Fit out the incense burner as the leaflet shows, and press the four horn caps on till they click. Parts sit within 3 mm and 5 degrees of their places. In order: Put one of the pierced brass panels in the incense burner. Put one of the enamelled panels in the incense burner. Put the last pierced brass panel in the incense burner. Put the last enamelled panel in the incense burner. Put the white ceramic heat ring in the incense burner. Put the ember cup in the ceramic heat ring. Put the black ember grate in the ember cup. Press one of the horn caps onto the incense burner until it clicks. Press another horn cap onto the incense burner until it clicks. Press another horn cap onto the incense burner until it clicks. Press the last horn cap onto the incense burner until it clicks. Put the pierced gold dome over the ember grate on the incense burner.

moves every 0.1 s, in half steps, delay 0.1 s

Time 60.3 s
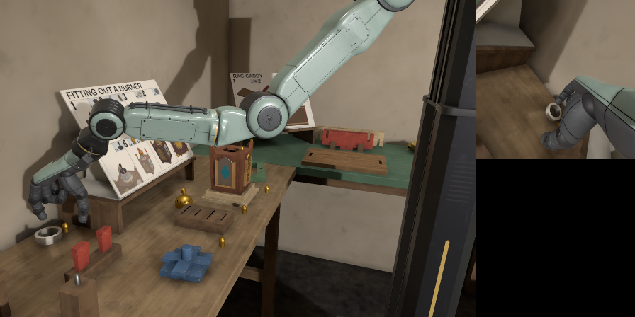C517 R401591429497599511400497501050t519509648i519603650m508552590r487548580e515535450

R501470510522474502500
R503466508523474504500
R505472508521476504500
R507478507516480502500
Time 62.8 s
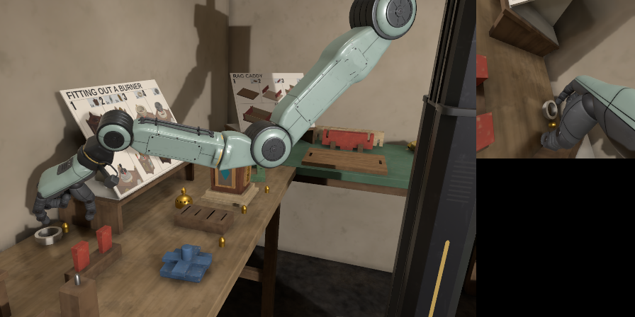C517 R400595433485592535405497468050t519509648i519603650m508552590r487548580e518552450

R455492497510488503500
R445498494513486505500
R451510495511486505500
R466520498509488505500
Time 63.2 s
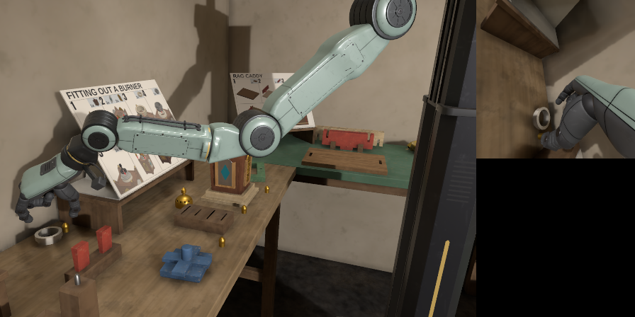C517 R391595433480589541408498460050t519509648i519603650m508552590r487548580e512546448

R482520500507490505500
R494514501504494504500
R498512502
R498506500500498502500
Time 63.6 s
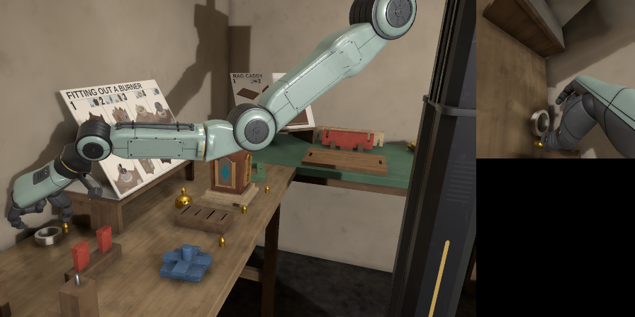C517 R387598433476587543411498455050t519509648i519603650m508552590r487548580e508542448

R500504500
hold
hold
hold
R501514508500504500500
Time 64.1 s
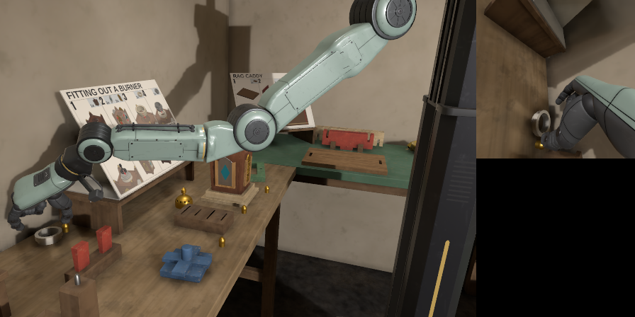C517 R387599433475587543411497454050t519509648i519603650m508552590r487548580e509542448

R502526516500508500500
R502530516500508500500
R501528512
R501526508
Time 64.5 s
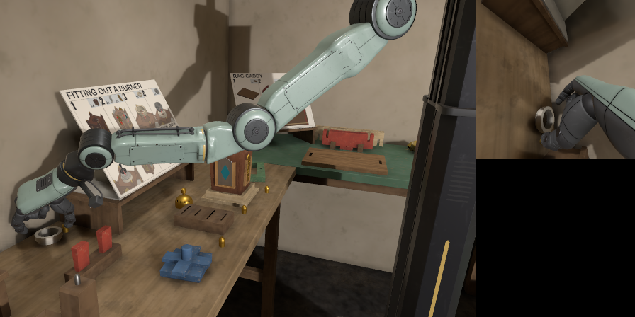C517 R387604435477587544409497458050t519509648i519603650m508552590r487548580e508542448

R499520508
R498514504
R500508502
hold
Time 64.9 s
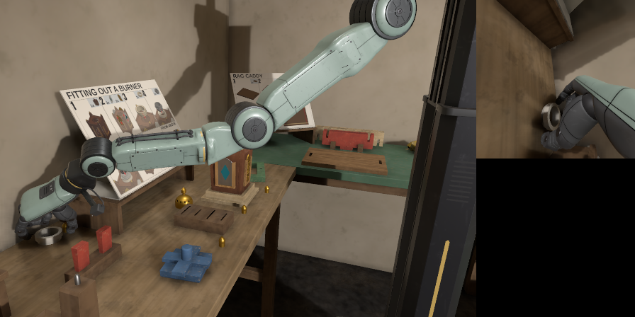C517 R387608437477587545409497458050t519509648i519603650m508552590r487548580e507541448

hold
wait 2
Rt500504500i500496500
Rt500506500i500495500
R500500500i500495500
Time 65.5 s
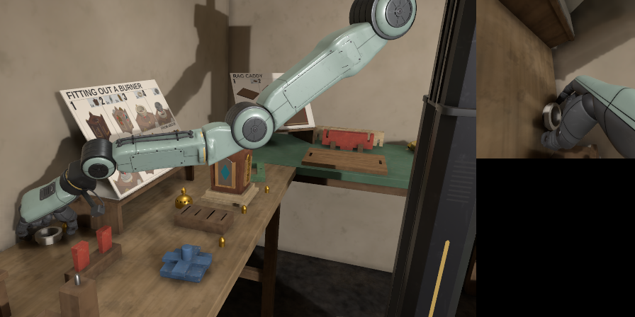C517 R387609437477587544409497458047t519511648i520601650m508552590r487548580e507541449

Rt500505500i500495500
Rt500504500i500495500
Rt500504500i500495500
Rt500504500i500495500
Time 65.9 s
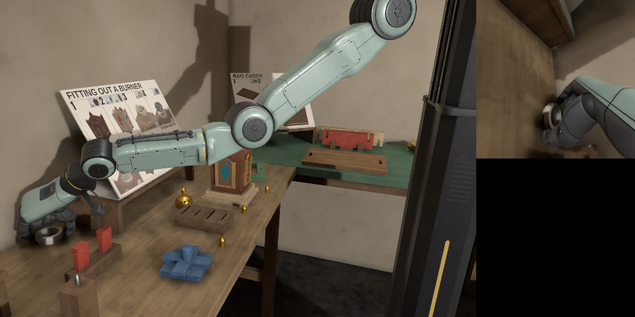C517 R387609437477587544409497458037t519517648i519595650m508552590r487548580e507541449

Rt500500501i500499500
Rt501506500i501494500m500500498r500500499
Rt501512499i501488499m500499496r500500496
Rt501516498i502485498
Rm500500496r500500496
R502492498t501517497i502484497m500500496r500500497
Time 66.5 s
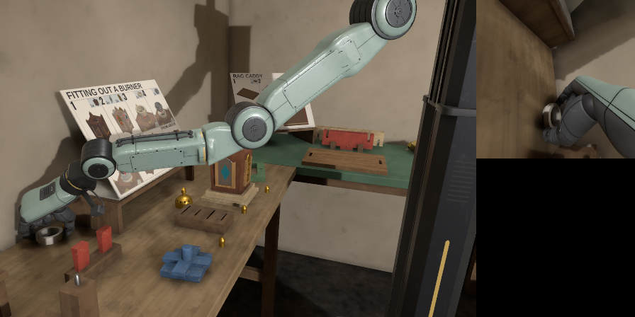C517 R387609437477587544409497458034t519519649i520592650m508552586r487548576e507541449

R504478496500502500500m500500496r500500497
R515466488500504500500m500500496r500501497
R532456480500508500500m500500496r500501497
R548450477500512500500
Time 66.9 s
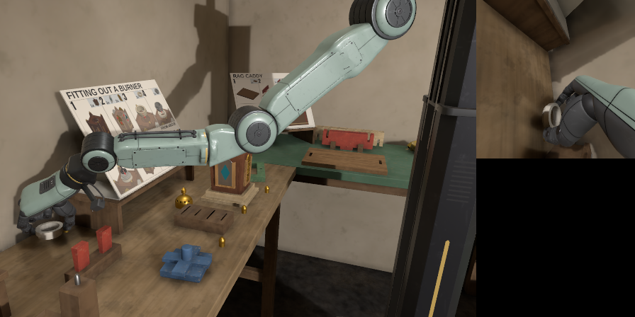C517 R389603435478587545408497460034t520519649i520592650m508552581r487549572e509543448

R560446475500514500500m500500497r500501497
R568446478502514498500
R577444484502516498500m500501498r500501498
R584446493502516498500
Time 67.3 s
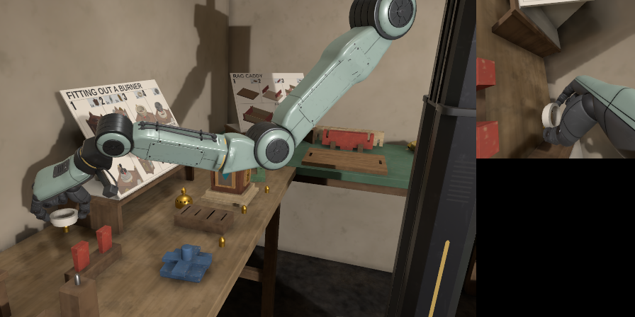C517 R403591430482587546405496470034t520520648i520592650m508552577r486550569e519552446

R589448506502518498500m500502499r500502499
R591452518502518498500
R590462532502518498500
R589472543502518498500
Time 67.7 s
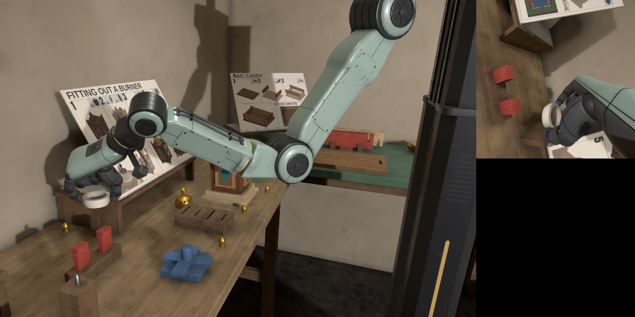C517 R423580433487587548402496481035t520520648i520592650m508554576r486552568e531561446

R586480553502518496500
R579484564502518496500
R574492572502520498500
R571500579502518498500
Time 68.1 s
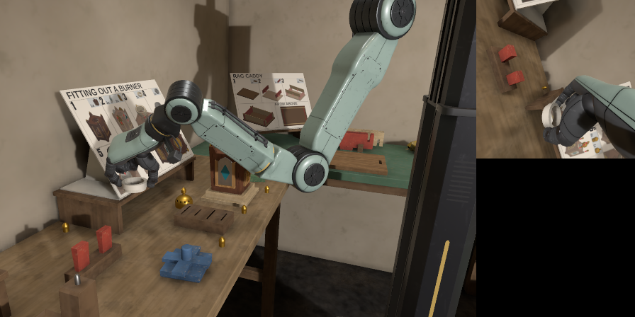C517 R442576445493587549400496494035t520520648i520592650m508554576r486552568e542568450

R565506583502512498500
R560508586502508498500
R554510593
R548514593
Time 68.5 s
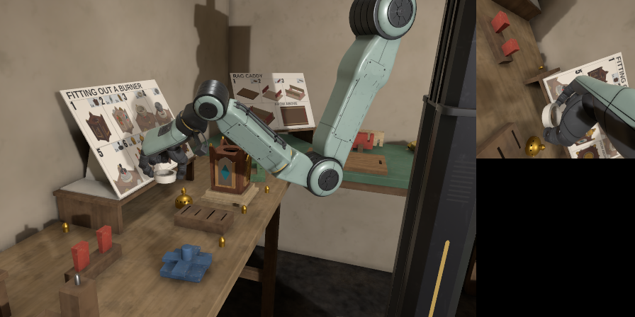C517 R457577466497587549400496501035t520520648i520592650m508554576r486552568e556575461

R539518584
R529518567
R521514548
R515510529
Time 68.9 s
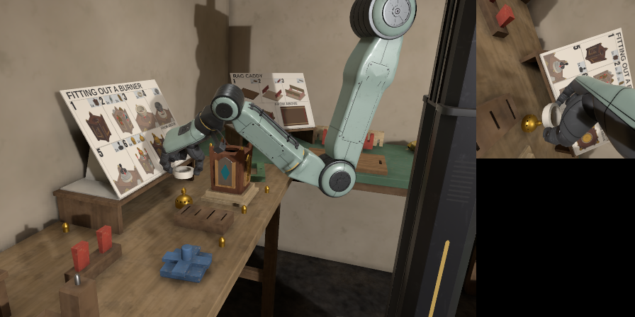C517 R464581481498587549400497502035t520520648i520592650m508554576r486552568e564577466

R507506513
R502500504
hold
hold
R500498500
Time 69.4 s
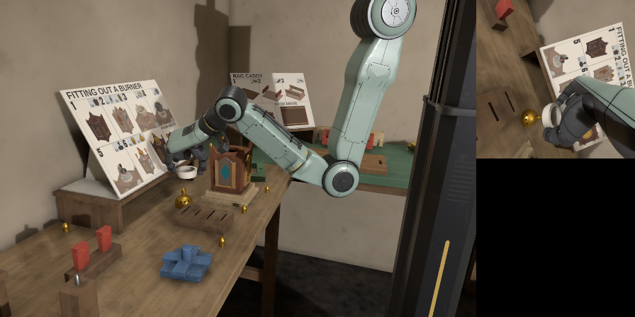C517 R465582483498587550400497502035t520520648i520592650m508554576r486552568e567577467

R500488500e500488500
R500472500e500470500
R500458500e498460500
R500454500e496458498
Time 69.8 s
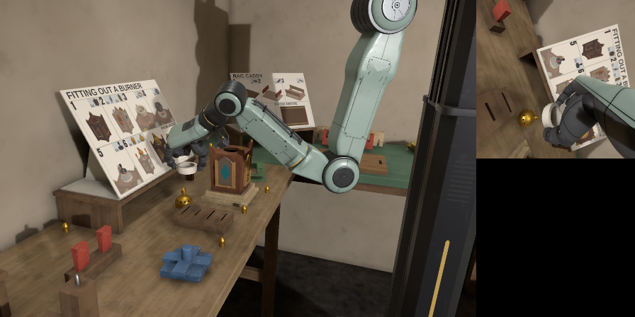C517 R465577483498587550400497502035t520520648i520592650m508554576r486552568e567574467

R500456500e498458500
R500468500e504460500
R500486500
hold
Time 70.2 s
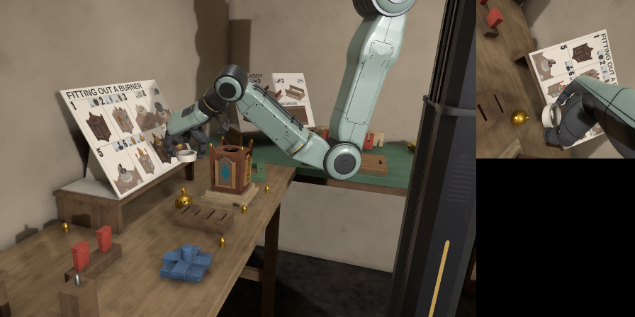C517 R465569483498587550400497502035t520520648i520592650m508554576r486552568e567565467

hold
hold
hold
R509484505500504500500
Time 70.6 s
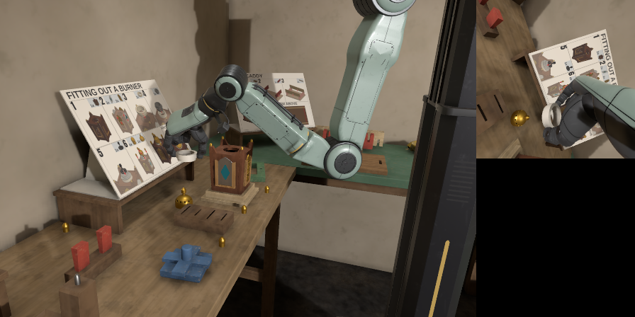C517 R465569483498587550400497502035t520520648i520592650m508554576r486552568e567565467

R520470514500508500500
R534456531500512500500
R545448545500516500500
R559454558500518498500
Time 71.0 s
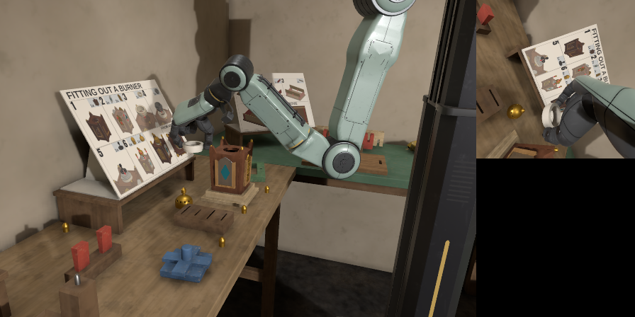C517 R471562488501587550400496509035t520520648i520592650m508554576r486552568e566565467

R567468563502518498500
R570488567502520498500
R567508565502520498500
R558526554502518500500
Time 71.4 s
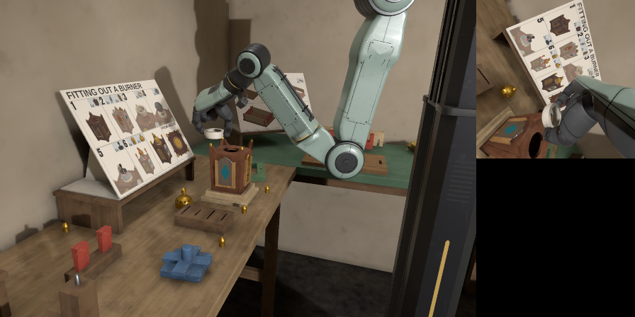C517 R485557502508587549403497522035t520520648i520592650m508554576r486552568e570565469

R549534541502514500500
R533530529502508498500
R518524518
R507516509500502500500
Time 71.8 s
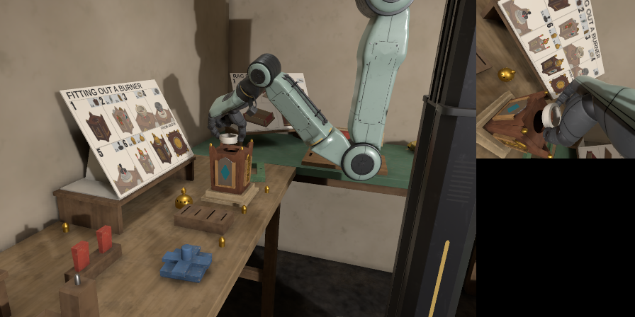C517 R495563510513587548405497530035t520520648i520592650m508554576r486552568e582566469

hold
R500502500
R500502500
hold
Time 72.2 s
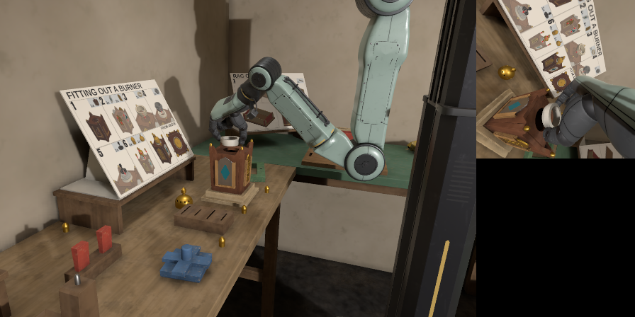C517 R495565511513587548405497531035t520520648i520592650m508554576r486552568e584566469

hold
hold
R504508502
R508518503
R508520503
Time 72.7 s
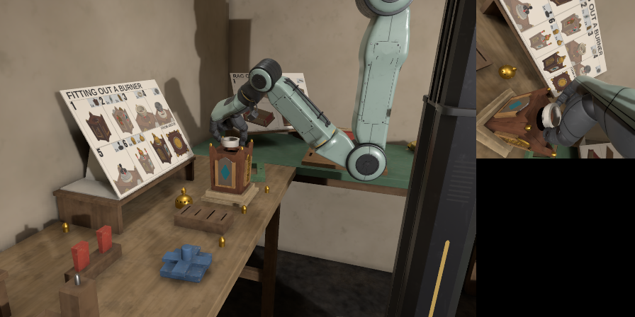C517 R496566511513587548405497531035t520520648i520592650m508554576r486552568e585566469

R506514501
R502510502
hold
R500500500
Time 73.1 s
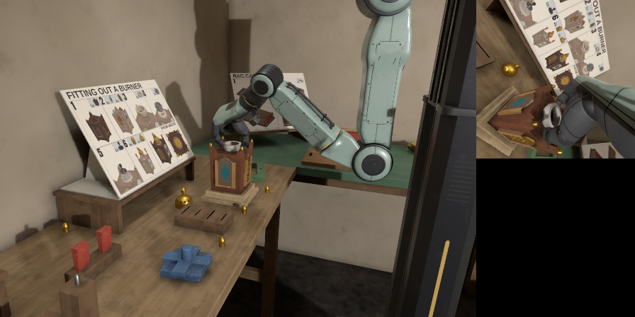C517 R497569512513587548405497531035t520520648i520592650m508554576r486552568e589566468

R500500498
R500502498
R500504500
R500508500
R500510500
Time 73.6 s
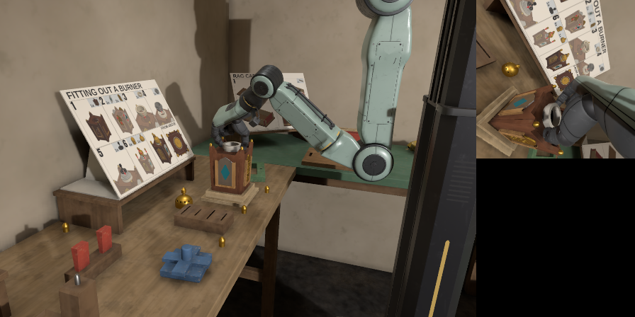C517 R497570512513587548405497531035t520520648i520592650m508554576r486552568e589566468

R502508500
R502508502
hold
hold
